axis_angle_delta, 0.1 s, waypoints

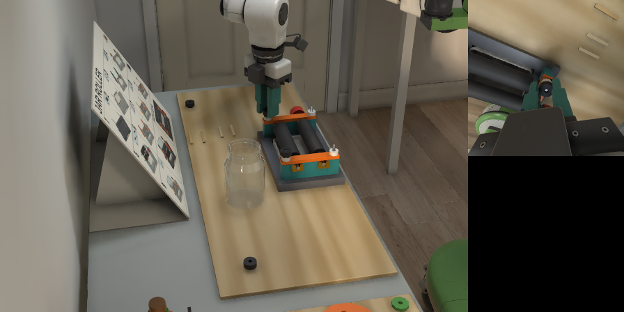R 719 -1 97, 0 0 -100, 64 -77 0, 22. Base. Camera 884 1283 796, -6 -84 -54, -100 8 -3

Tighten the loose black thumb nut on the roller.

position: 0.0 0.0 -0.1; rotation: 0.00 0.00 -1.00 25.5; gripper: 1.4
base: 0.0 0.0 0.0
